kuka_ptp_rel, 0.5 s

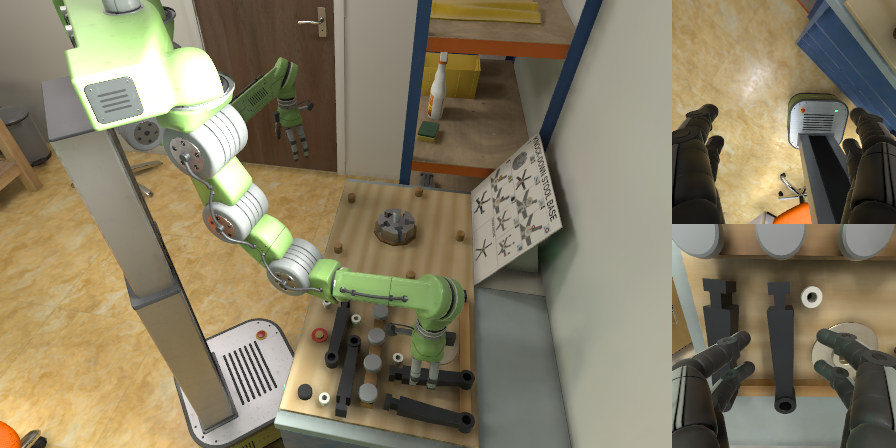R joints 53 10 25 72 129 136 24, 357 -563 84, 0 0 -100, 62 78 0, 66, tips 18 -41 147, 18 41 147, -18 41 147, -18 -41 147. L joints 13 -35 85 60 125 142 -158, 427 274 163, 0 0 -100, 0 -100 0, 126, tips 18 74 147, 18 -74 147, -18 -74 147, -18 74 147. Torso joints 830. Base. Camera -27 -899 991, 33 64 -70, 88 -48 -2

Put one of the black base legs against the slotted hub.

R: PTP_REL {A1 0.37, A2 1.45, A3 -3.98, A4 -1.15, A5 4.27, A6 -6.31, A7 2.90}
R: GRIP(47.7)
R: SET_thumb({thumb_x 0.0, thumb_y 11.2, thumb_z 0.0})
R: SET_index({index_x 0.0, index_y -10.9, index_z 0.1})
R: SET_middle({middle_x 0.0, middle_y -11.1, middle_z 0.1})
R: SET_ring({ring_x 0.0, ring_y 11.1, ring_z 0.1})
L: PTP_REL {A1 -0.07, A2 0.04, A3 0.00, A4 -0.03, A5 -0.04, A6 0.02, A7 0.05}
